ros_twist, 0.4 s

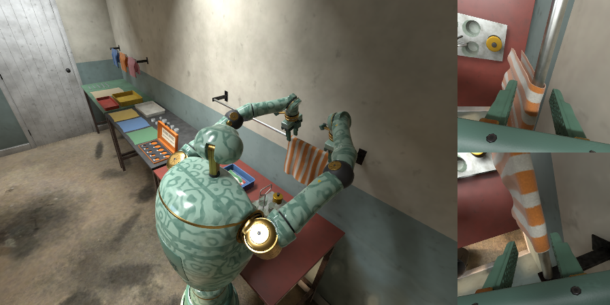R 626 -155 485, 29 -1 -96, 96 -2 29, 45. L 639 93 486, 29 0 -96, 96 -3 29, 45. Base. Camera -332 -506 1084, 55 63 -55, 76 -65 2

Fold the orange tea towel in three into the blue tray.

right_twist: {linear: {x: 0.017, y: -0.001, z: -0.054}, angular: {x: 0.00, y: 0.00, z: 0.00}}
right_gripper: {position: 0.045}
left_twist: {linear: {x: 0.017, y: -0.001, z: -0.056}, angular: {x: 0.00, y: 0.00, z: 0.00}}
left_gripper: {position: 0.045}
cmd_vel: {linear: {x: 0.000, y: 0.000}, angular: {z: 0.000}}
